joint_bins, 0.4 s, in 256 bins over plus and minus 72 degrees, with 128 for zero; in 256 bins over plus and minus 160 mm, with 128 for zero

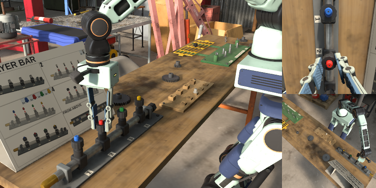R joints -56 55 0 70 1 54 132, 373 519 108, 0 1 -100, 97 24 0, 30. Torso joints 379. Base. Camera -115 1066 528, 49 -77 -41, -84 -54 1

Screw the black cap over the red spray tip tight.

128 128 128 128 128 128 129 80 128 128 128 128
